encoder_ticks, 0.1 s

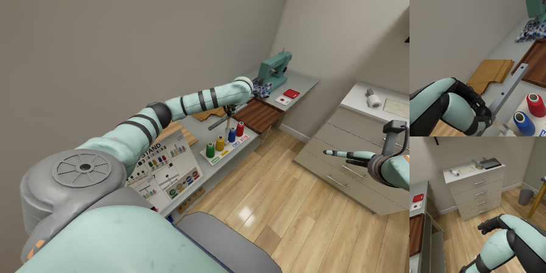R joints 74 71 -67 132 -158 94 -46, 470 -169 340, 45 59 -67, 49 -79 -36, 81, tips 13 -10 103, 18 89 104, 3 90 105. L joints 60 41 -46 90 77 -130 152, 580 223 264, 15 -10 -98, -53 -85 1, 17, tips 13 -22 104, 18 -52 105, 3 -51 105. Torso joints 336. Base. Head 32 47. Camera 83 42 684, 55 36 -76, 53 -85 -2
2886,2861,1287,3554,251,3119,1529,81,13,-10,103,18,89,104,3,90,105,2735,2512,1521,3072,2930,565,3775,17,13,-22,104,18,-52,105,3,-51,105,336,0,0,2048,2412,2582

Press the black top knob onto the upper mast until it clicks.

2886,2861,1287,3554,251,3119,1529,81,13,-10,103,18,89,104,3,90,105,2734,2512,1521,3071,2928,567,3774,1,15,-36,101,17,-44,102,4,-46,104,336,0,0,2048,2412,2582
